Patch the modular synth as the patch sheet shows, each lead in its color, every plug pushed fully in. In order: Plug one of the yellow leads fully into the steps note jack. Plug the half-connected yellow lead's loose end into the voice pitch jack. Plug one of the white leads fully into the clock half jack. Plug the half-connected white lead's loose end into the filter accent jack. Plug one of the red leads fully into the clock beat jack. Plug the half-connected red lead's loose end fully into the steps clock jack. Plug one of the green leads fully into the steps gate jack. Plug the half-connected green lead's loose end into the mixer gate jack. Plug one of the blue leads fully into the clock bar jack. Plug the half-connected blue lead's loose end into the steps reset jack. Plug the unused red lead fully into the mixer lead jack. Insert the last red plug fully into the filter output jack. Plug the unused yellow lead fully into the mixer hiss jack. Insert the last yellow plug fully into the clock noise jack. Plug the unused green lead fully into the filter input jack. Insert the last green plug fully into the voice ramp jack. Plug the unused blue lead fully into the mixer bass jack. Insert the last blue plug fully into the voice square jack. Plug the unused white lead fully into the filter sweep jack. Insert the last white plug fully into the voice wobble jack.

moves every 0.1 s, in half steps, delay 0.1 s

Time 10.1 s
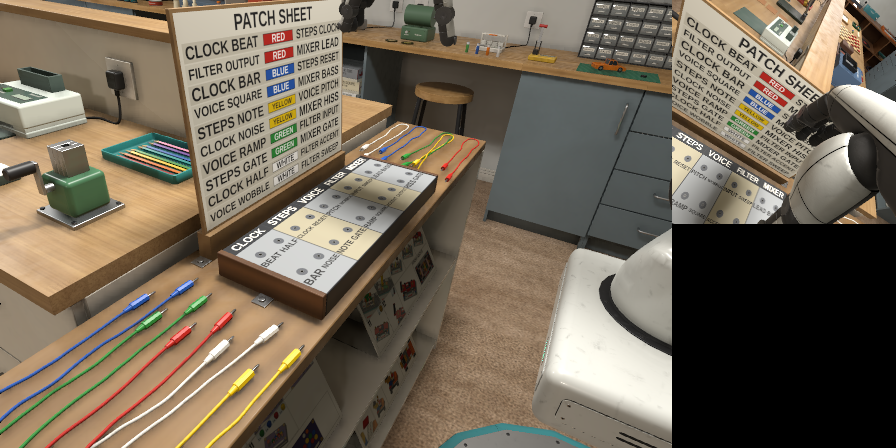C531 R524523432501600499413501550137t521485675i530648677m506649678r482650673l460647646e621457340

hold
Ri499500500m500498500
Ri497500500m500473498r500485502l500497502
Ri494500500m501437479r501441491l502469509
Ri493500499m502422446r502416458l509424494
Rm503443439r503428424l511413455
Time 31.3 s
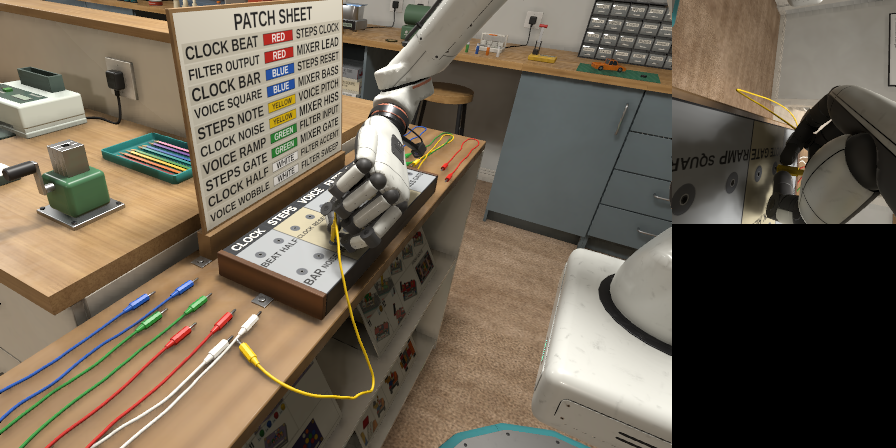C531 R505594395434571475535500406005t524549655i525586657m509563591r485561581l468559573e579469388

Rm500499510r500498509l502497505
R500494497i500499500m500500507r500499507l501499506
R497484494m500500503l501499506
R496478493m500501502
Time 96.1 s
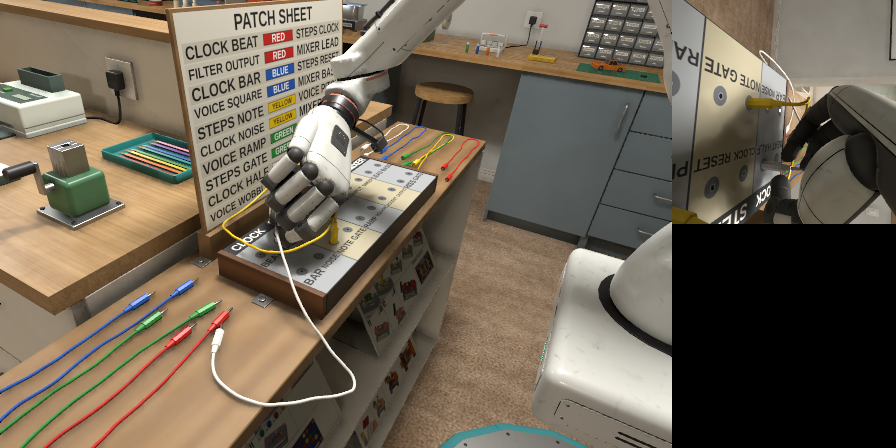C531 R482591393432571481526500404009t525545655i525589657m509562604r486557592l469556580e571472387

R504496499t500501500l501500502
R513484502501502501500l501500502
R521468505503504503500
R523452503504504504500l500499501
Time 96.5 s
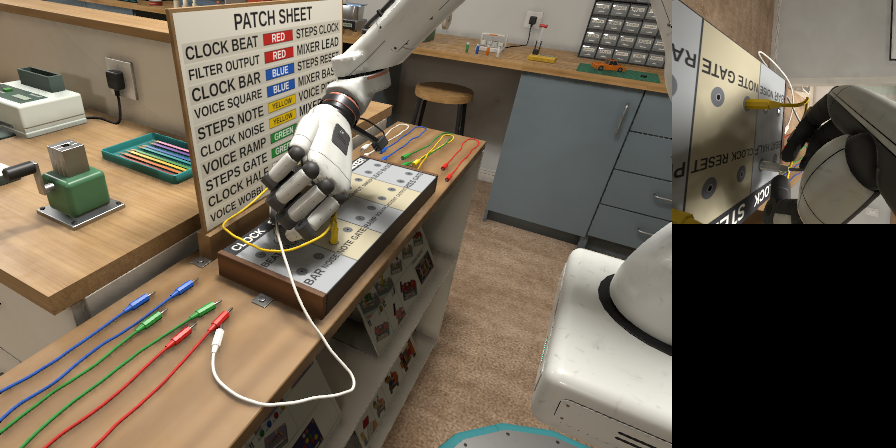C531 R483589393432571482526500403008t525545655i525588657m509562605r486557594l470556583e573471386

R521440499506502506500l500499501
R520428489508494506500
R517428475511486500500
R511448459509478492500
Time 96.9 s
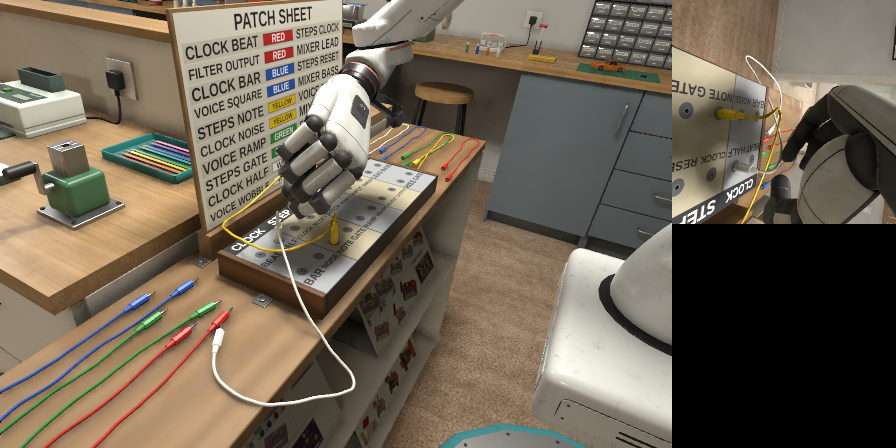C531 R487574393429569485526507404008t525546655i525588657m509562605r486557594l469555584e584462376

R505474451507472485500
R501494449507468482500
R501502446507468482500
R504506443507470482500
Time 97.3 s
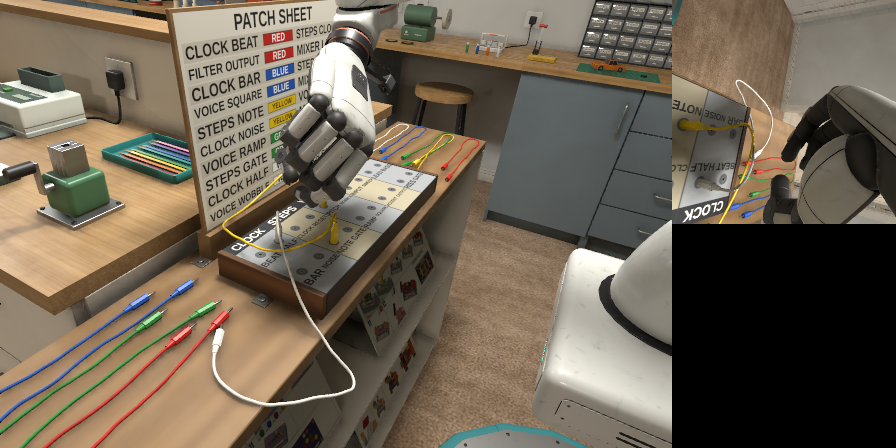C531 R489569383439576478544510411008t525546655i525588657m509562605r486557594l469555584e583462373

R505508439509470480500
R505506439510472482500
R504502441510472485500
R505498442512470483500
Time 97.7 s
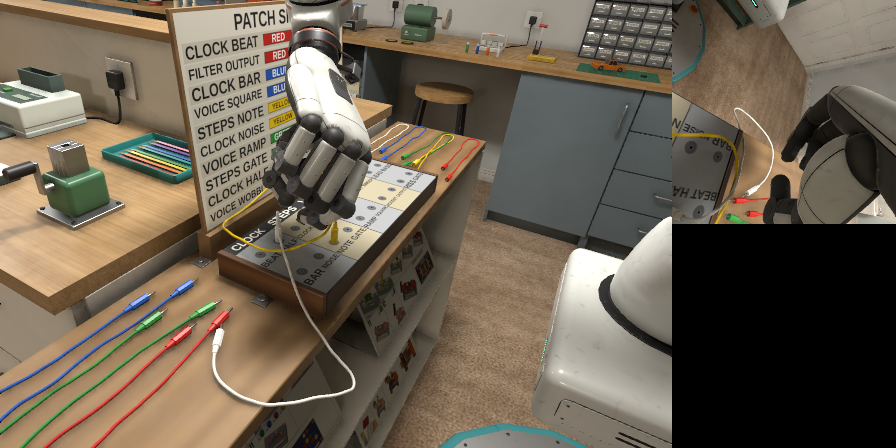C531 R491572368458586472566508426008t525546655i525588657m509562605r486557594l469555584e575464369

R504496446513470485500
R500498450517472486500
R495504455517474486500
R488514462517474486500
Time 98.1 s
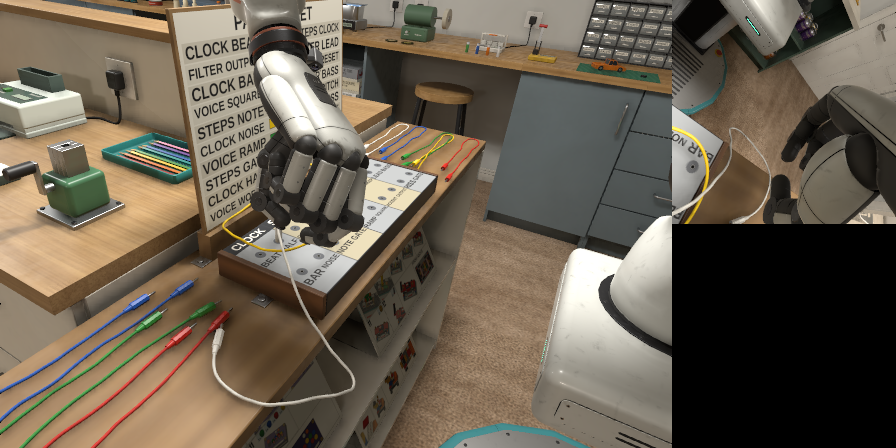C531 R492572357475594476582507443008t525546655i525588657m509562605r486557594l469555584e569466363

R482520467520476486500
R479524470523478486500
R478526474524478488500
R478522480524478491500
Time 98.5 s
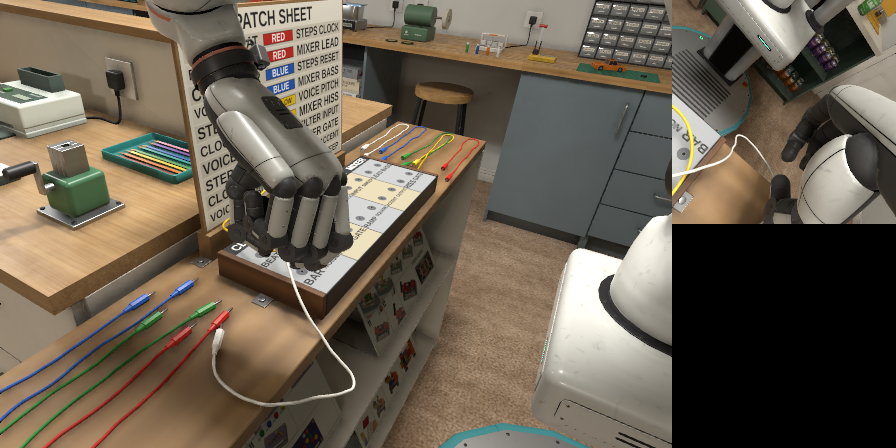C531 R489576351488598486591505459008t525546655i525588657m509562605r486557594l469555584e560471359

R476518481527480491500
R473512481528482495500
R469510482531482498500
R466506480531482501500
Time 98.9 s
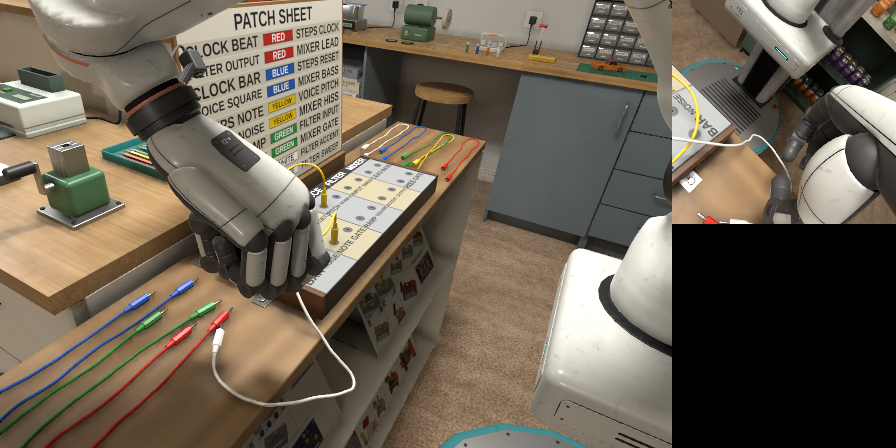C531 R483581347497600505597505475008t525546655i525588657m509562605r486557594l469555584e549480351

R465508475531482501500
R468508473531482503500
R474514470530482502500
R482534473527484499500
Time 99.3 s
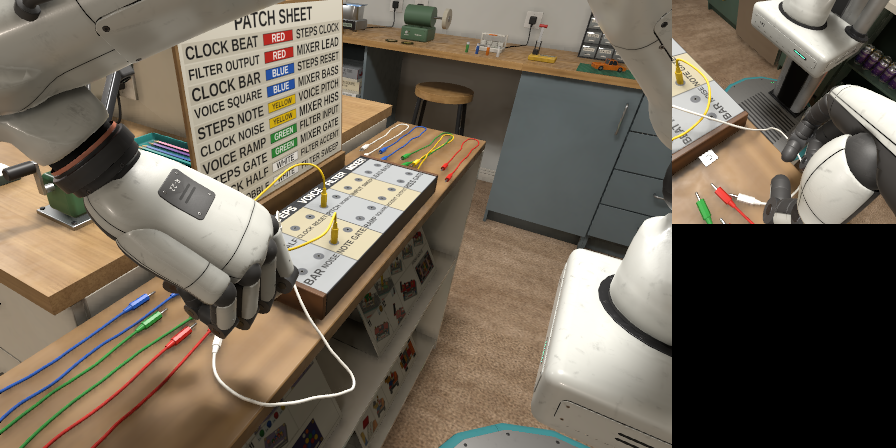C531 R475583343495596528599508491008t525546655i525588657m509562605r486557594l469555584e542489341

R486556480521488496500
R493558490511494495500
R499546499504498496500
R503526500
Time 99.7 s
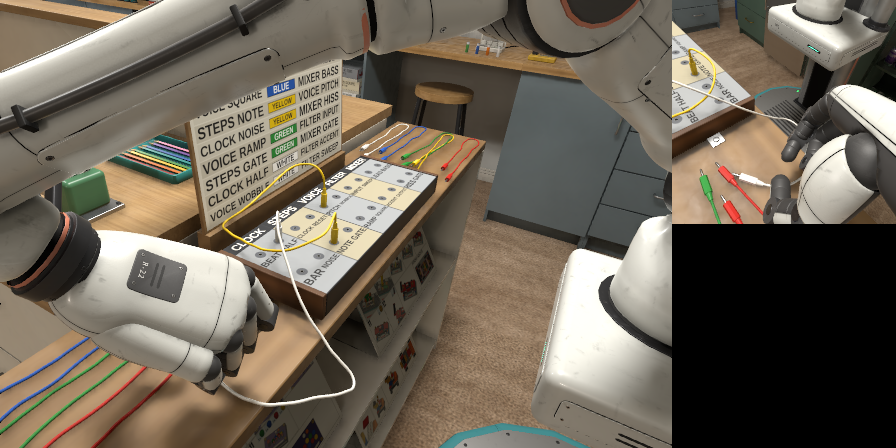C531 R471594340496591542600504500008t525546655i525588657m509562605r486557594l469555584e534502333

hold
hold
hold
R501508518499500499500
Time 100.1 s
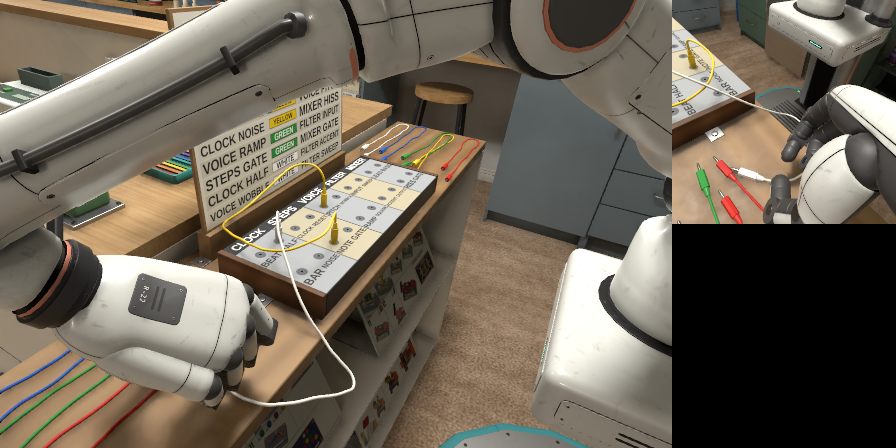C531 R472597340496590543600504501008t525546655i525588657m509562605r486557594l469555584e534503333

R501516533
R501522538500500497500
R501522533500498497500
R501524524500498497500
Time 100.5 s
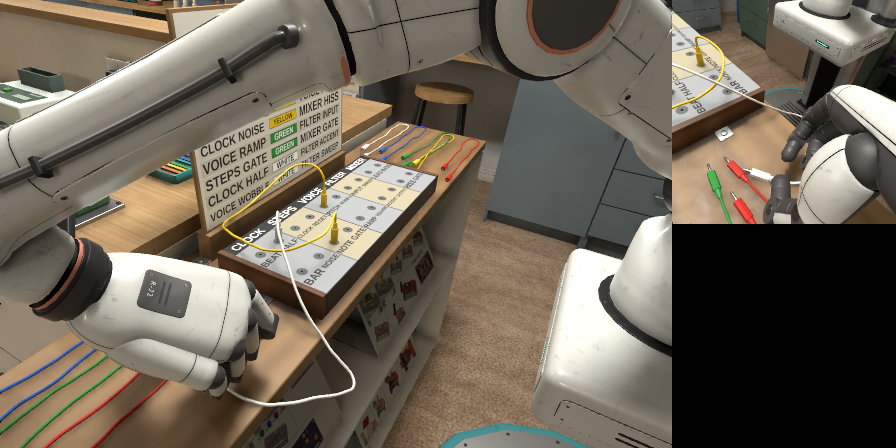C531 R471600345498591542600502501008t525546655i525588657m509562605r486557594l469555584e533504335

R503520514500500497500
R503520509
R503520506500502500500
R503512503
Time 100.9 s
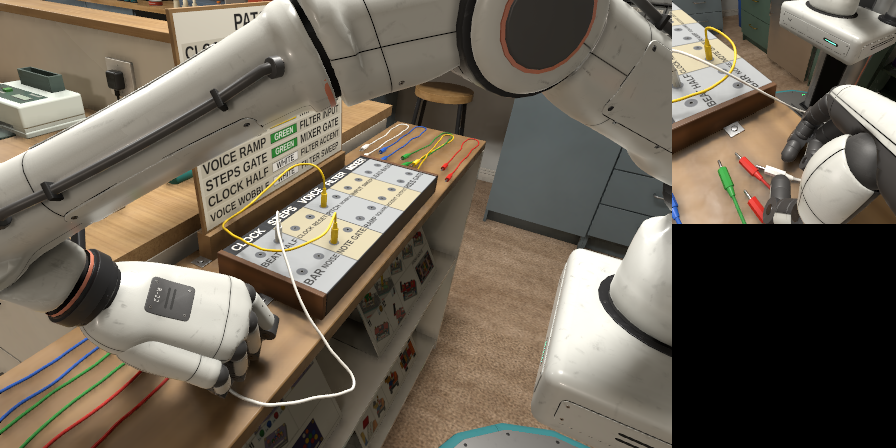C531 R471605349500591542600500501008t525546655i525588657m509562605r486557594l469555584e531507337

R501502501500500500500
hold
hold
Rt500501501i500497500
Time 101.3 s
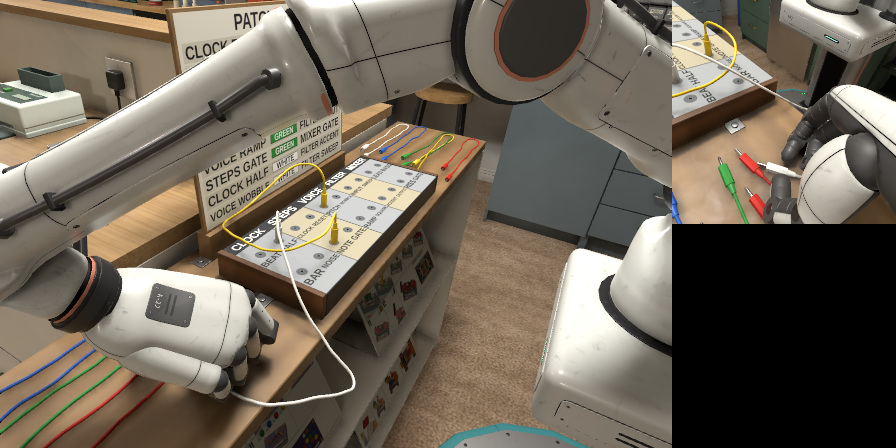C531 R471607349500591542600500501007t525547654i525588657m509562605r486557594l469555584e531508337

Rt499504501i500494500
hold
Ri500494499
R506502503t500503500i501494500
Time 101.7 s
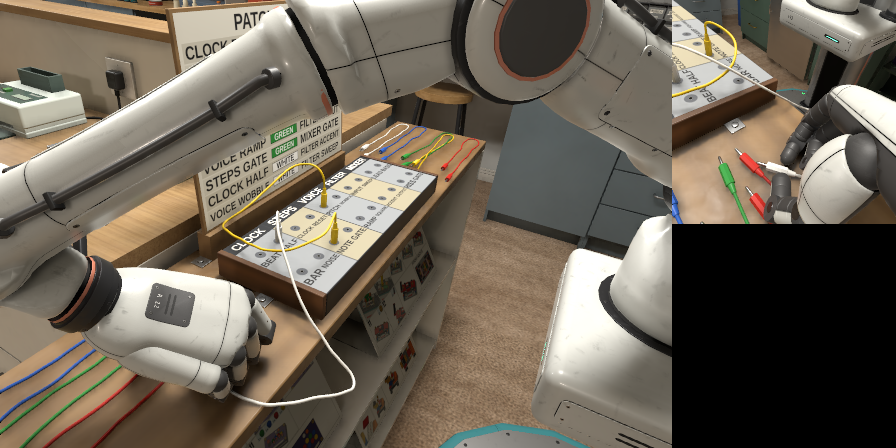C531 R471607349499591542600500501002t524549655i525583657m509562605r486557594l469555584e531508337

Rt500503500
Rt500504500i501495500
Rt500504499i501494499
Rt500501499i500497499
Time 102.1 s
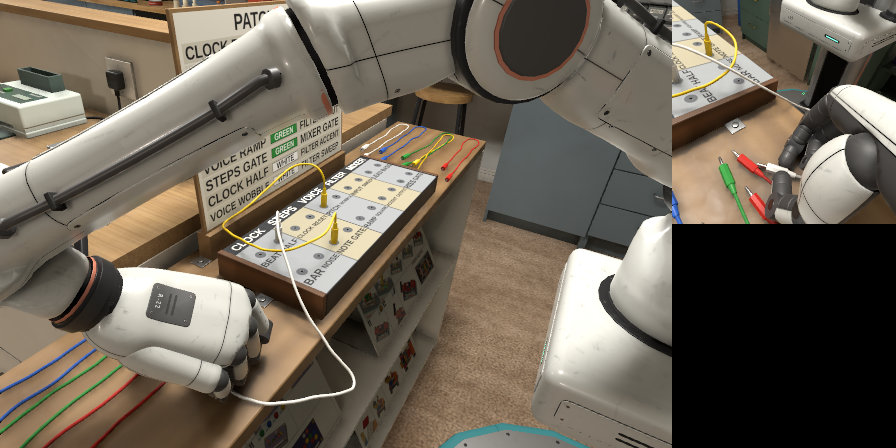C531 R471607349500591542600500501000t525551655i526578658m509562605r486557594l469555584e531508337

Rt500504498i500495497m500500496r500501496l501501497
Rt500505498r500500496l501501496
R503496500m500500495r500500496
R503490500i501496498m500500495r500500496l501501496
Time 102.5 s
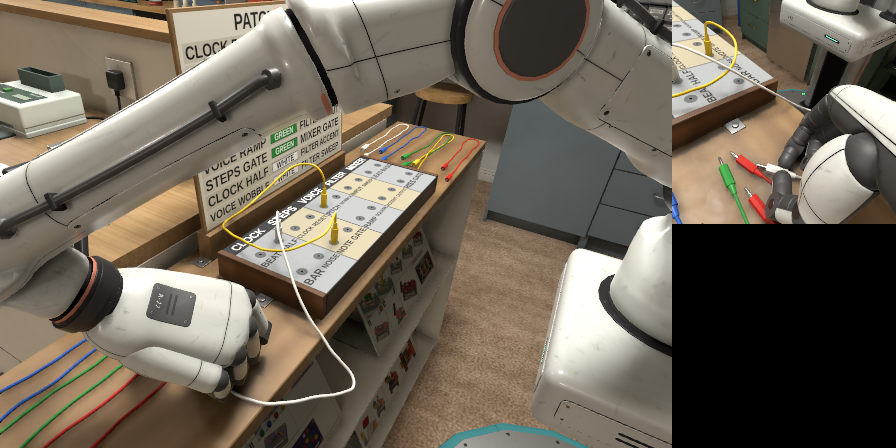C531 R471607349500591542600500501000t525551655i526576657m509562602r486557591l470556581e531508337

R503484500
R503480500m500500496r500500496l500501497
R503478497m500500496r500501496l500501497
R503478492
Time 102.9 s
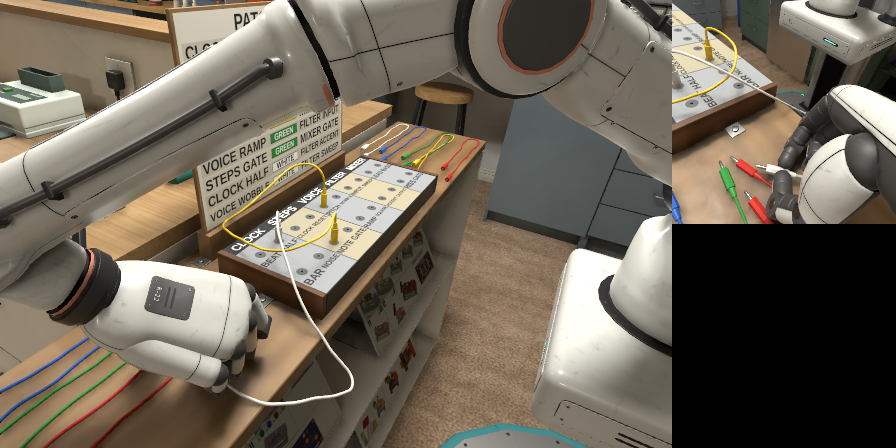C531 R471604349500591542600500501000t524552655i527576657m509562597r486557587l470557578e531507337

R502478490m500501496r499501497l500501497
R503480492
R503490494r499502498
hold
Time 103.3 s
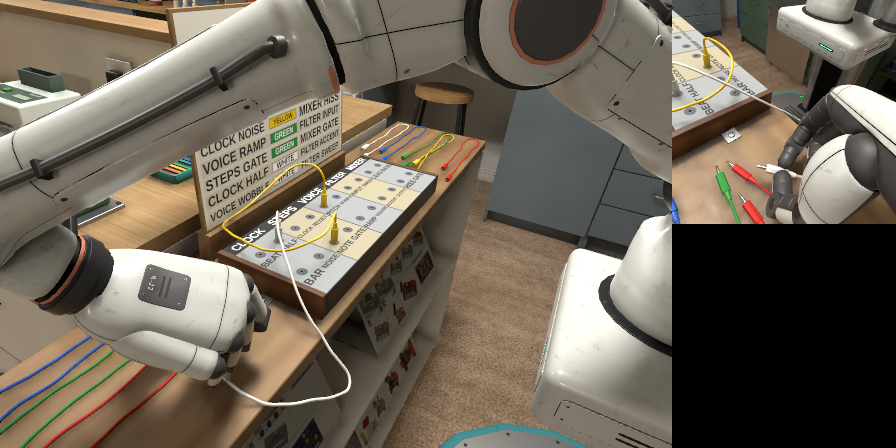C531 R471600347500591542600500500000t524552655i527576657m509563592r486558583l469559575e532505336

hold
hold
R504472490497498503500
R507444479494496506500m500500502r500500502l501499502
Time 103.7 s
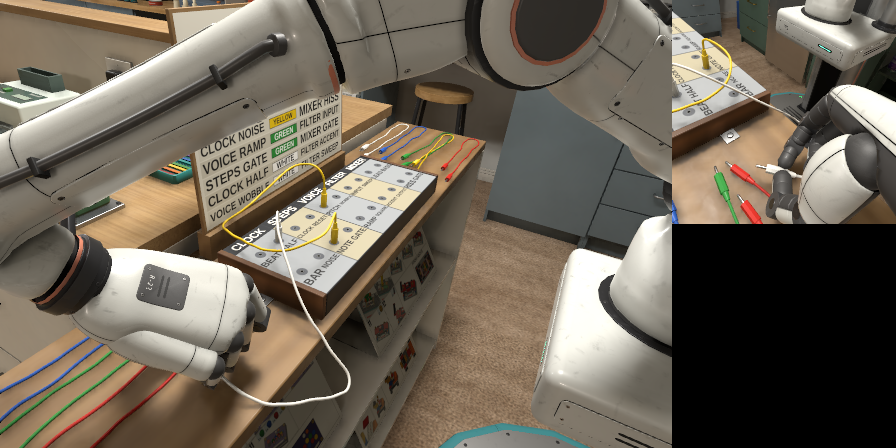C531 R471599347500591542600500501000t524552655i527576657m509563592r485560582l469559574e533504336

R509420469493496510500m500499504r500499503l501499503
R513408471488496511500r500499503
R521402491481500510500m500500503r500499502l500499502
R531404518477506508500m500500502
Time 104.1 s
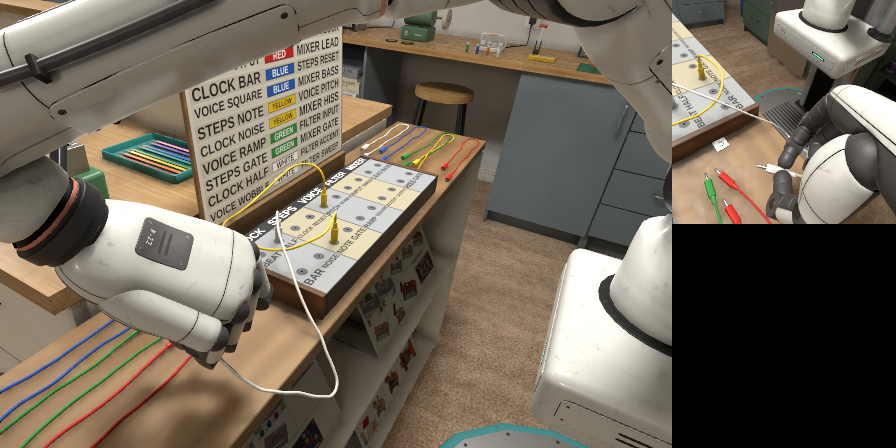C531 R473581340491593535600508504000t524552655i527576657m509562595r486559585l470558577e543488337

R539422554473514507500
R545442579470522504500
R549454594472526502500
R548466593472526502500
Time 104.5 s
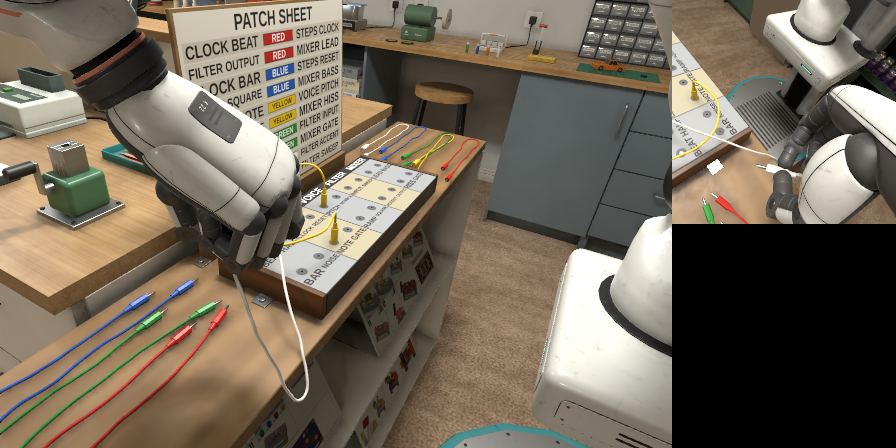C531 R481566352488598517599514490000t524552655i527576657m509562597r486558586l469557578e557473350

R548476593473526504500
R549480594474528505500
R548488590476530507500
R546494589477530508500
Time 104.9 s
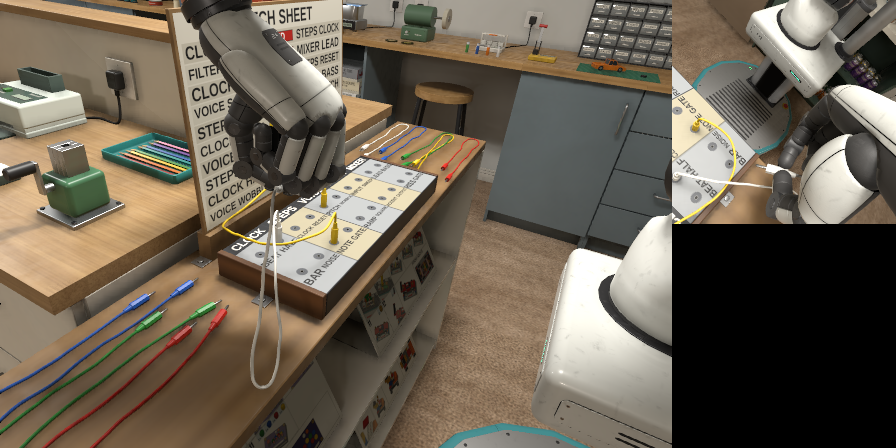C531 R490561368486599501595514471000t524552655i527576657m509562597r486558586l469557578e565468359

R546498586480528508500
R548498584481528510500
R548500582484530512500
R547500580486530514500
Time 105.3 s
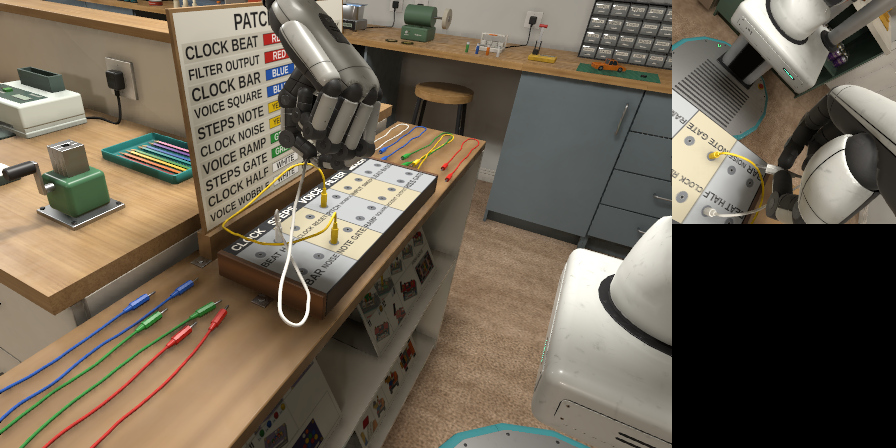C531 R499561387477597488584513448000t524552655i527576657m509562597r486558586l469557578e575464369

R547500580486530514500
R547500577487530515500
R548500576490530515500
R548500579491530517500
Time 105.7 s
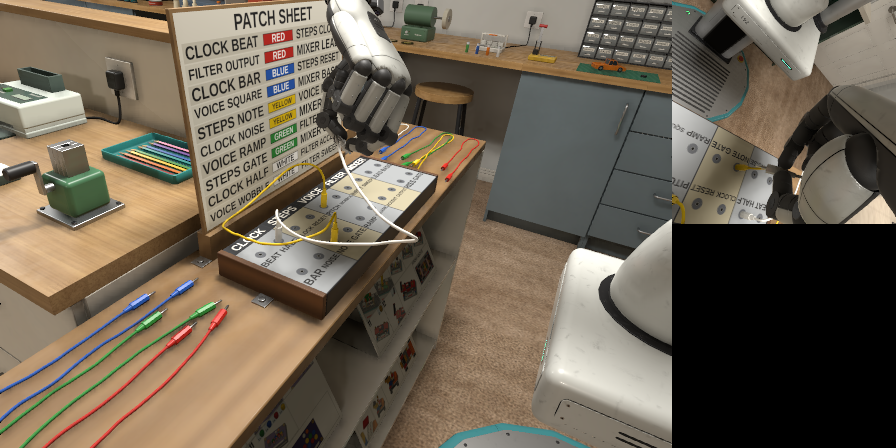C531 R509561406461591484565515425000t524552655i527576657m509562597r486558586l469557578e585462376

R545500576493530518500t501505498i501495498l501500500
R547504574495530518500t501506497i501494497m500500499r500501499l501500499
R541512566495528515500t501507497m500501498r500501498l501501499
R534524553494522511500i501493497m500501497l500501498
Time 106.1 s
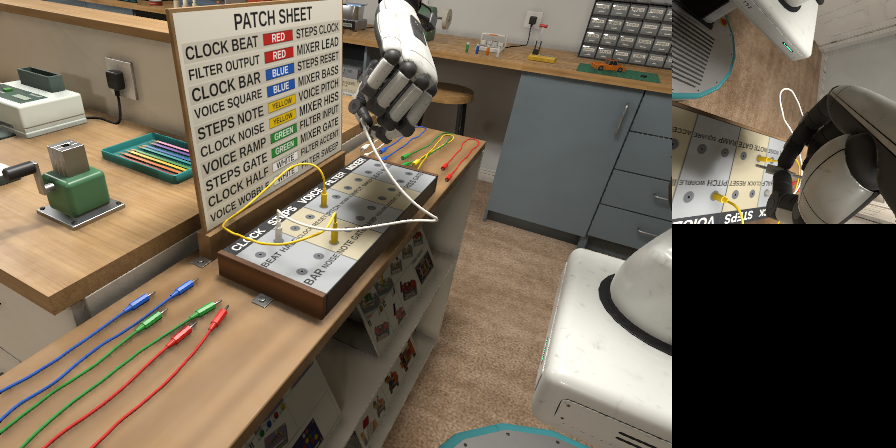C531 R518561423446583489544517412000t524552655i527576657m509562596r486559585l470557577e592461380

R521536536493514504500t501508496i501492496m500501497r500501498
R510546519492508497500
R503552509492504494500t501510495i501491495m500500497r500501497l501501498
R500552503492502494500
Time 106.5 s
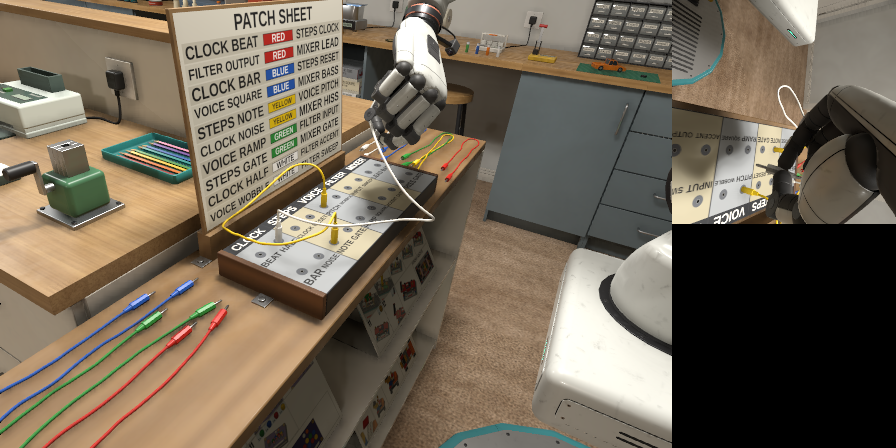C531 R522568430442581489535513407000t524552655i526576657m509563593r486560583l469558576e591464386

R500552500492500494500t501509496i502492496m500501497r500501497l500501497
R500550500492500494500t501506497i501495497
R500548500492500494500t501505498i501495498m500501498r499501498
R500540500493500496500
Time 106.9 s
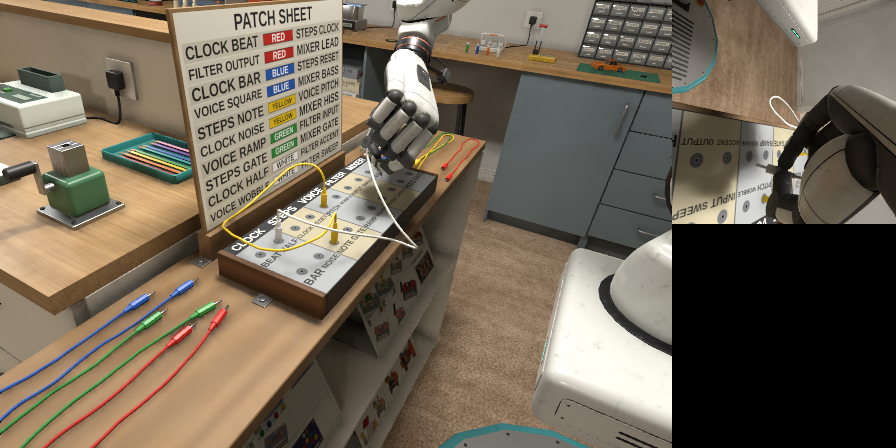C531 R522582430446583483535503406000t524552655i527576657m509564590r486561580l469559573e585471397

R501522499
R501506499m500500501
Rt501506497i501494497
Ri501495497
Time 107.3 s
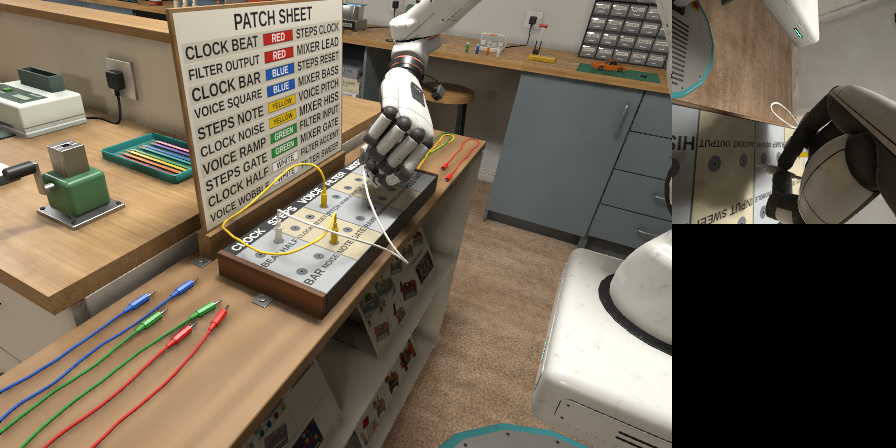C531 R521586430448583480535500406000t524552655i526576657m509564589r485561580l469559572e584472399

R501498499500502500500l501500501
R501498499500508500500
R501498501500512500500t500505498m500499500r500500501
R501498501500514500500
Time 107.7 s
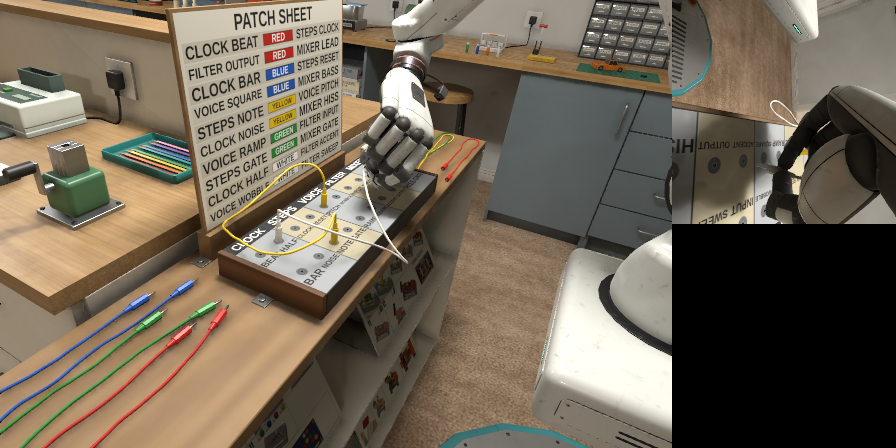C531 R521586430447583483531500405000t524552655i526576657m509564590r485561580l469559573e584472398

R499498501500516500500
R500498500500516500500
R500498500500514500500t501506497
hold
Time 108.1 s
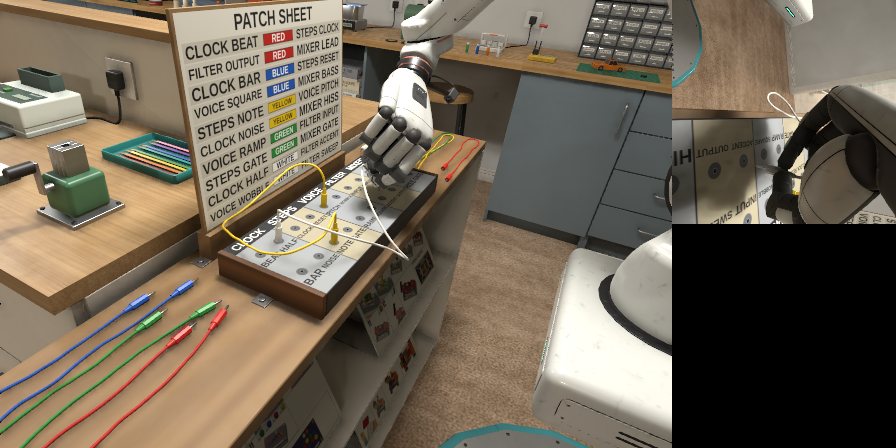C531 R521586431446583490519500402000t524552655i526576657m509563590r485561581l469559573e587470396

hold
R501498499500494500500
R503498497500488500500
R503498497500484500500
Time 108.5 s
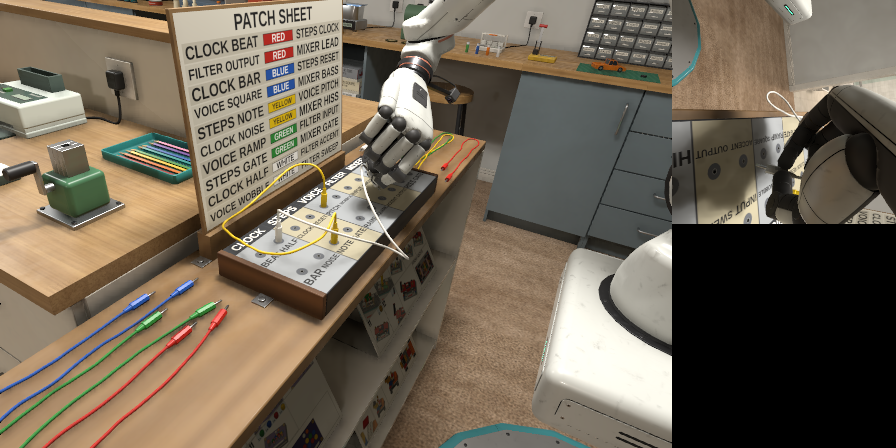C531 R521586431446583488521500402000t524552655i526576657m509563590r485561581l469559573e586470396

R503498497500484500500
R503498497500484500500r500500499
R501500496500484500500t501507497i501494497l500500499
R500500497500486500500t501506497m500501499
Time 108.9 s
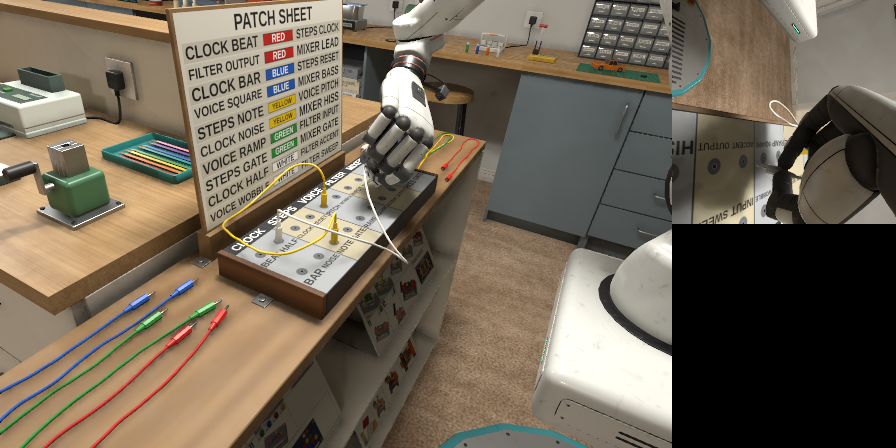C531 R521586430448583481534500406000t524552655i526576657m509563590r486561580l469559573e584472398

R503500497500486500500i501495498r500501499
R503498497500484500500i501494497
R501498496500484500500t500505498i501495498l501500500
R500498497500486500500t500506498i501494497
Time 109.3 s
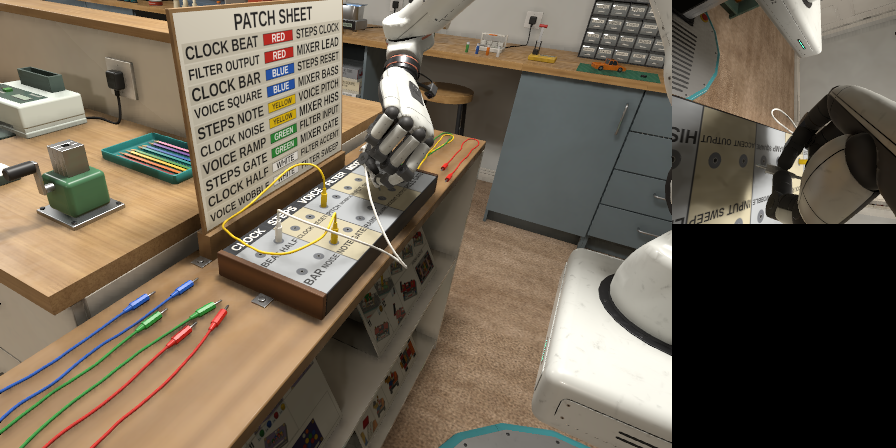C531 R522586430450583475545500411000t524552655i526576657m509564589r486561580l468559572e581474400

R501498499500488500500t500507497i501494496
R503498497500492500500t501505497i501495497
Rm500500501
hold
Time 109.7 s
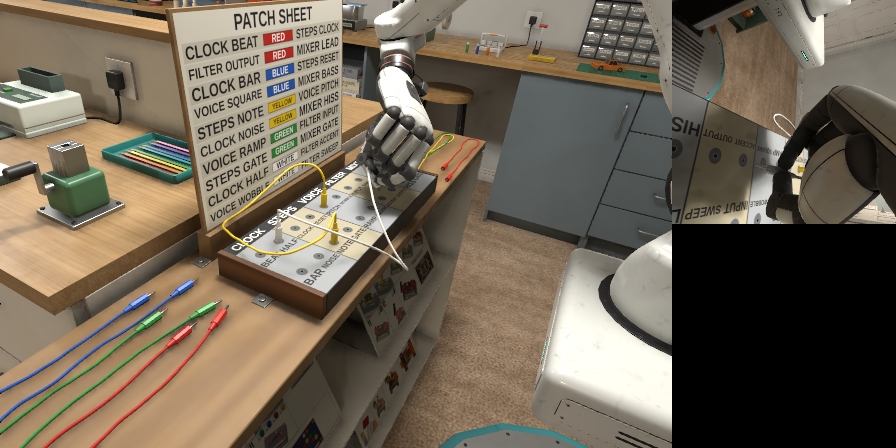C531 R522586429452583471551500414000t524551655i527576657m509564589r486561580l469559572e580475400

Rm500499501l501500501
R501500499
R501510496
R500518494
R501518496
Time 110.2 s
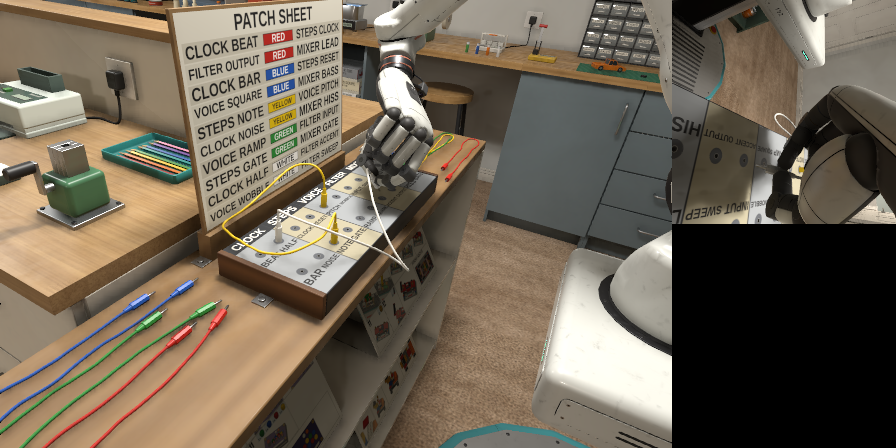C531 R522587429452583472550500414000t524551655i527576657m509563590r486561580l469559573e580475401

R503514497
hold
hold
hold
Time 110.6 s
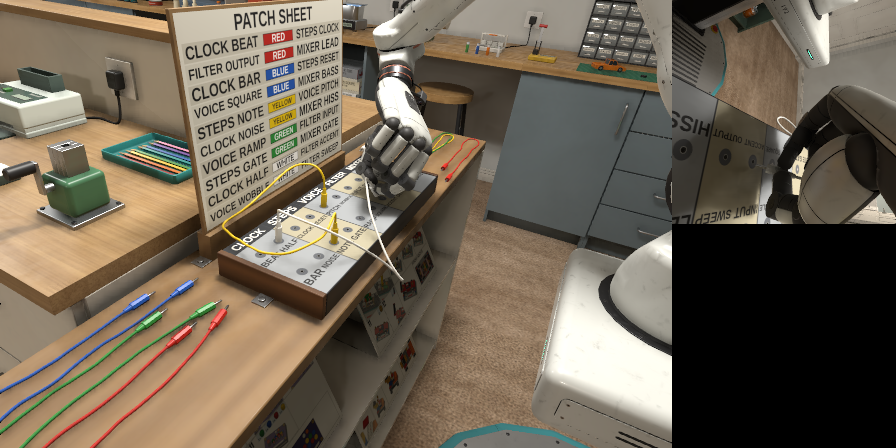C531 R522590429452583471551500414000t524551655i527576657m509563590r486561580l469559573e579476401

hold
hold
R503498500
R506496500
R507496502
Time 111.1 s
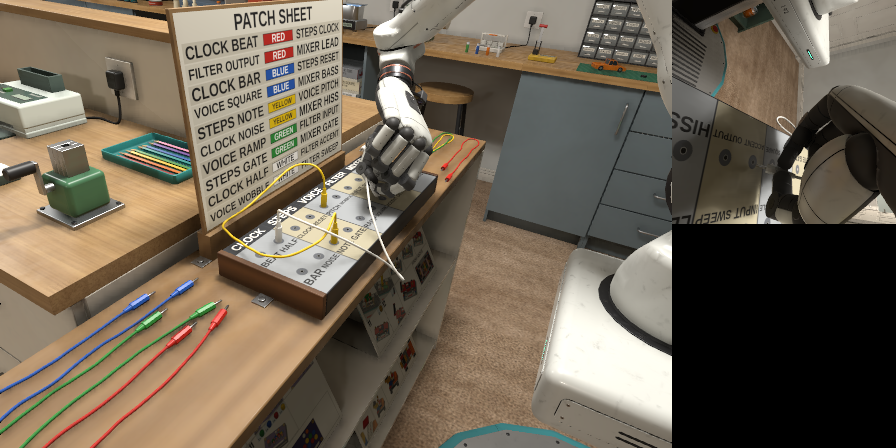C531 R522590429452583472550500414000t524551655i527576657m509563590r486561580l469559573e579476401

R506498500
R504500501
R504502501
R506502500
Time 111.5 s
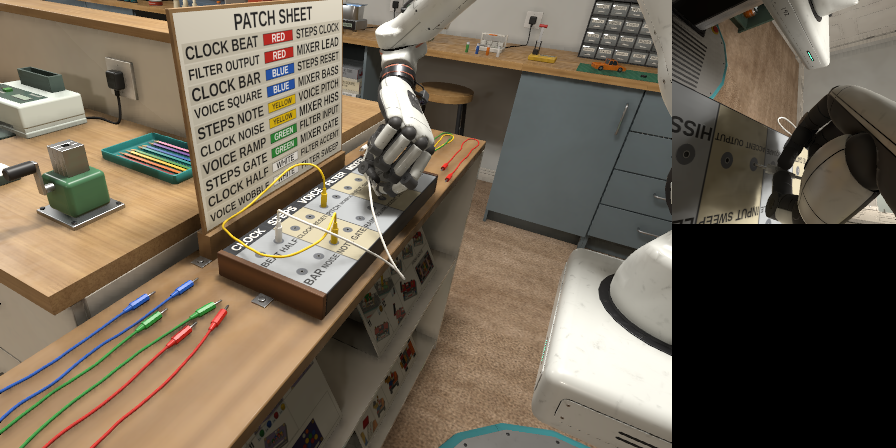C531 R523590429452583472550500414000t524551655i527576657m509563590r486561580l469559573e580476402

R507502502
R510500504497500506500
R513498507494500511500
R514498509493500515500t501506498r500499500
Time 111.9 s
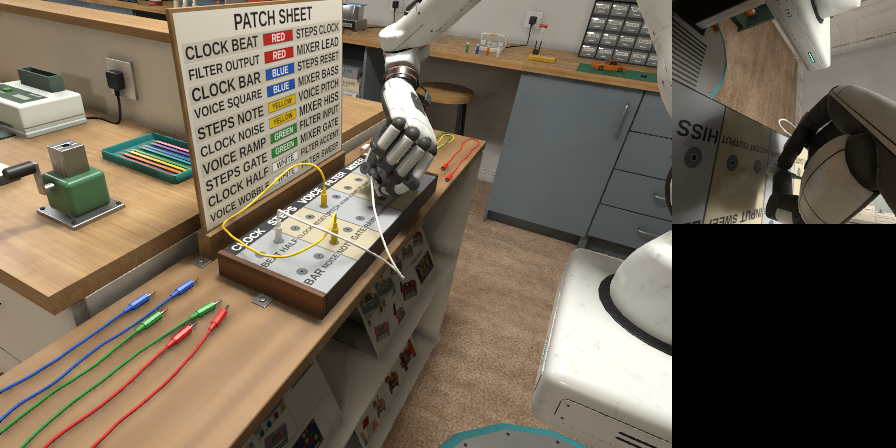C531 R524590430449581470550500414000t524551655i527576657m509563590r486561580l469559573e580476403

R514498509493500515500
R515500510491500514500
R514502509491500514500t501505498
R510504504t501506497i501494496
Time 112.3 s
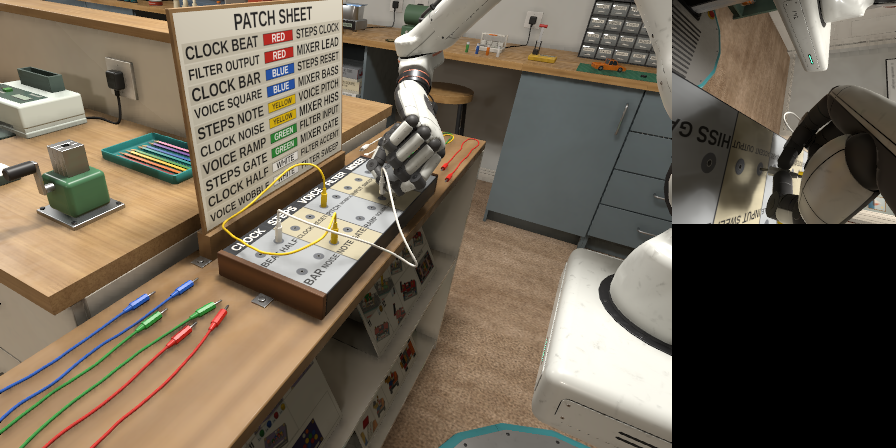C531 R527590432441573465550500414000t524551655i527576657m509563590r486561580l469559573e583478406

Rt501507497i501493496m500501499r500501499
R501500499500500500500t501508497i501492495l500500499
Rt502509497i502491495
Rt502510496i502490494
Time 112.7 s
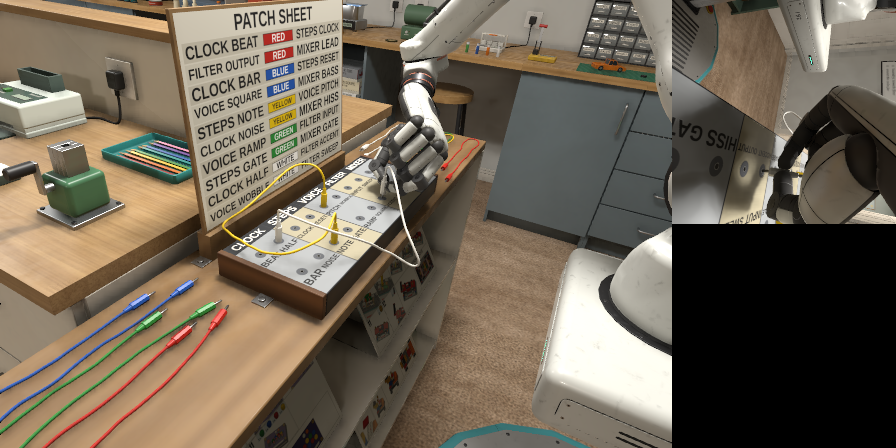C531 R528590433439571464550500414000t523552655i526576657m509564589r486561580l469559572e584479408

Rt502509497i502491495
Rt502509496i502490494
Rt501507497i501492495
hold
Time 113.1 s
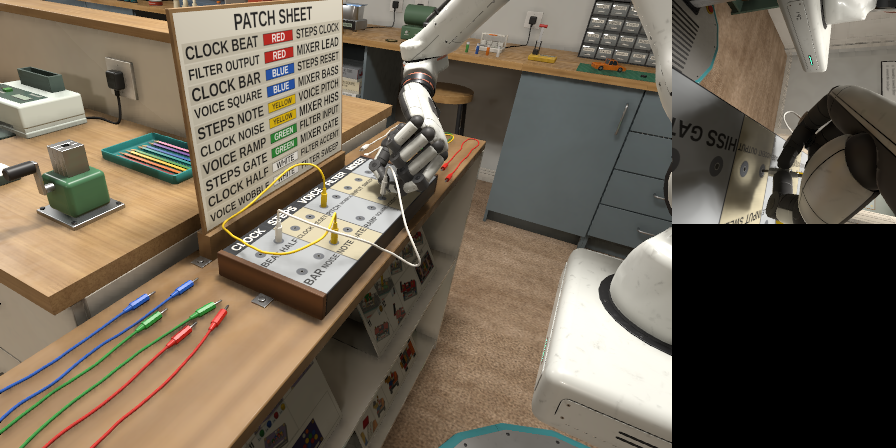C531 R528590433439571464550500414000t524552655i527576658m509564589r486561580l469559572e584479408

Rt501509496i501490494
R497500500t503512495i503488493
R496502501t502509496i502490494
R499506501t502511495i502489493
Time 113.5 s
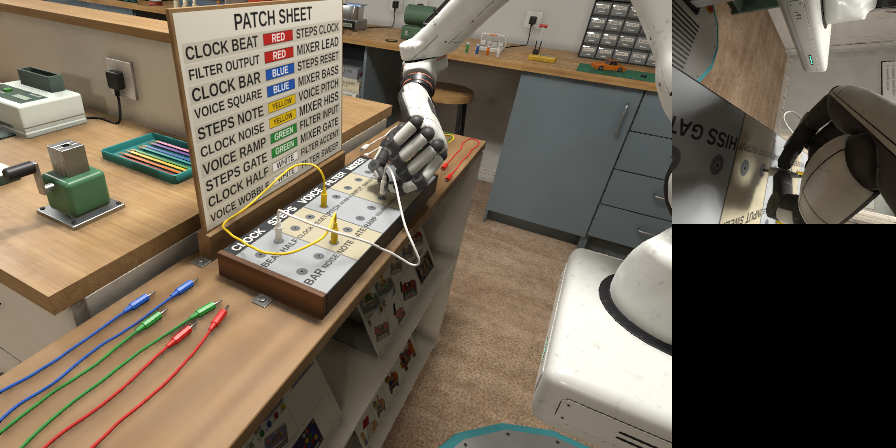C531 R527590433439571464550500414000t524552655i527577658m509564589r486561580l469559572e583479408

R500508500t502512494i502487492
R500510500t503514493i503485491
R500510500t503516492i503483489
R500510500t503517492i501481488
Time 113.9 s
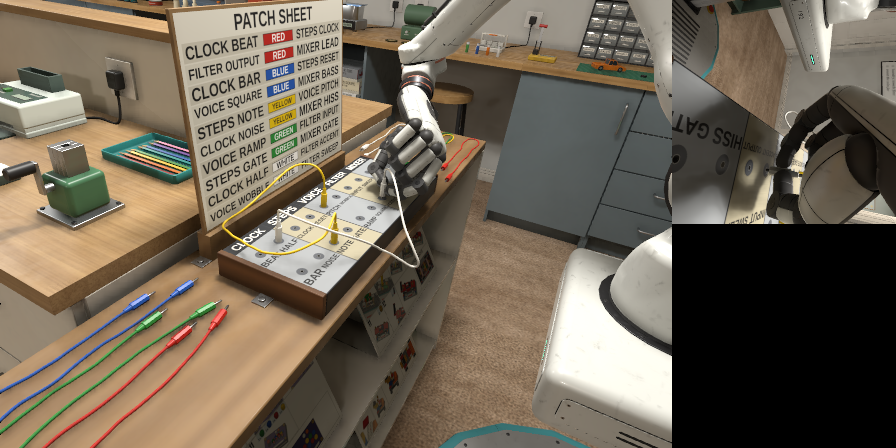C531 R527592433439571464550500414000t523552655i530577658m509564589r486561580l469559572e583480409

R499512501t504518491i501481487
R500512500t505518491
R500512500i504481488
R499512499
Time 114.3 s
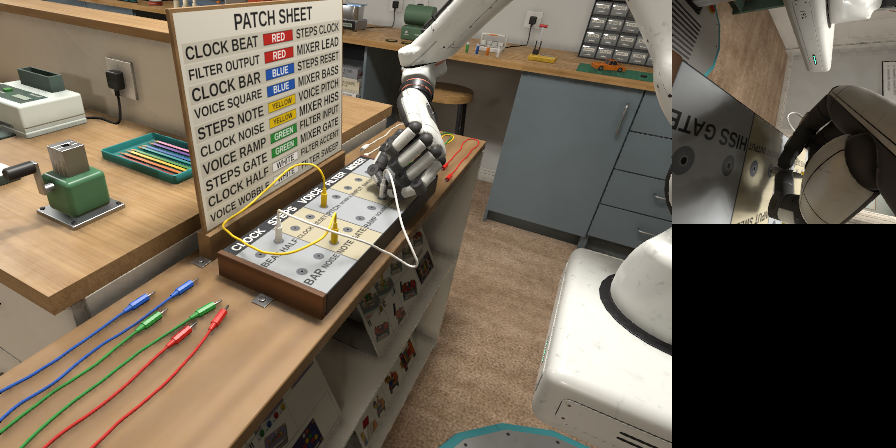C531 R527593433439571464550500414000t522552655i526577658m509564589r486561580l469559572e583481409

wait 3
R499502499t503511495i502488493
R499500499t500502499i500498499
Rt500499500i500501500
Rt500498500i500502500
Rt500497500i500503500
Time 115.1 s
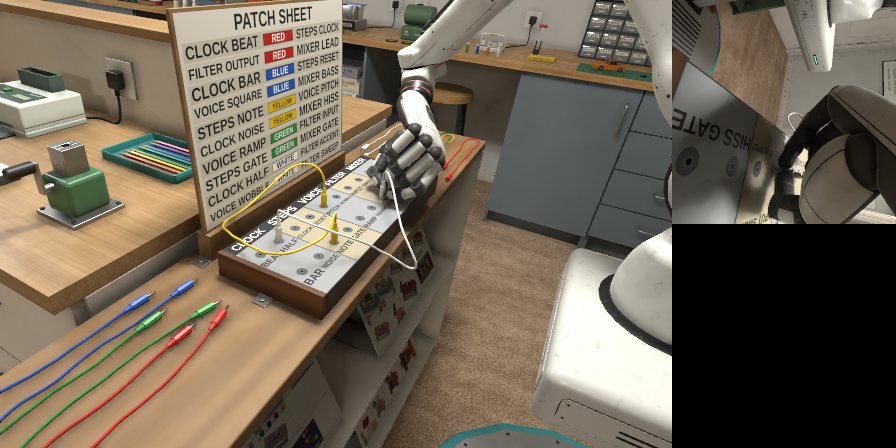C531 R527594433439571464550500414000t522552654i526578658m509564589r486561580l469559572e583481410

Rt500497500i500503500
Rt501493500i499509499m500499505r500498503l501498503
Rm500498510r500496505l500498505
Rt502497500m500497511r500497510l501497508
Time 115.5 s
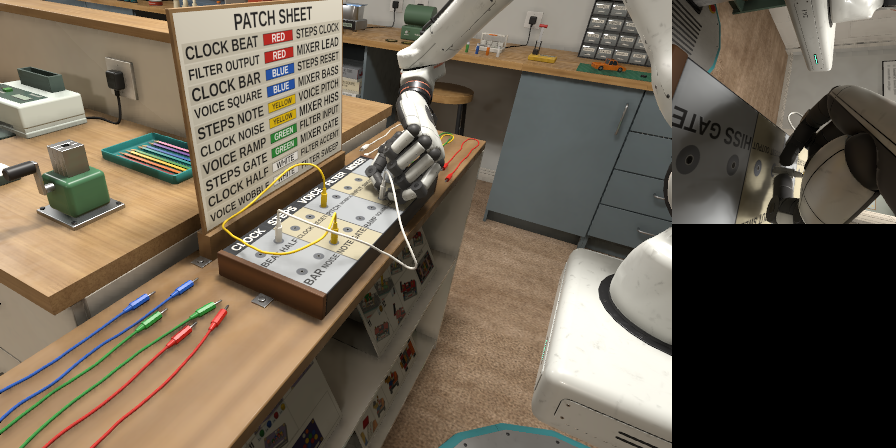C531 R527594433439571464550500414006t523547655i526584657m509564592r486560581l469558574e583481410

Rm499499510l501498507
R504494501t501501500m499500506r500500506l501500504
R513480504501504501500r500500503l501500502
R520462506506506503500t500501500m500500502r500500503l501500503
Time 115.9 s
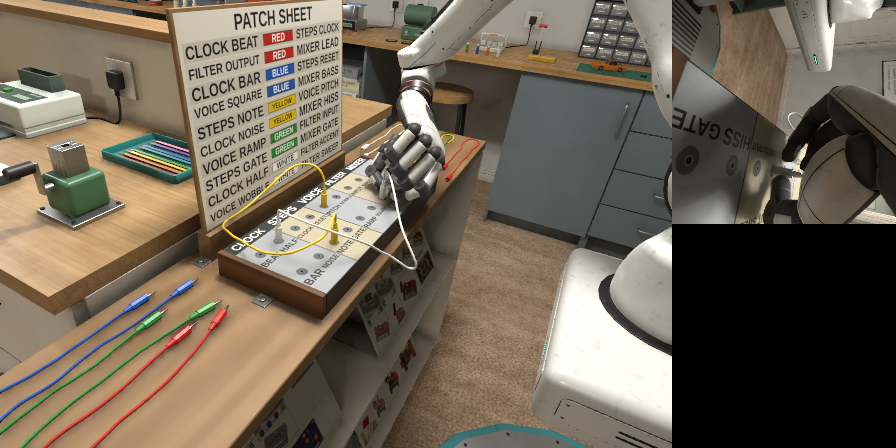C531 R528592434438571465549500413009t524545655i525588657m509562604r486558591l469556581e584480409

R523444506510506504500i500499500r500500503
R514430500511502503500
R496420482514494497500l500500501
R478418460516486490500
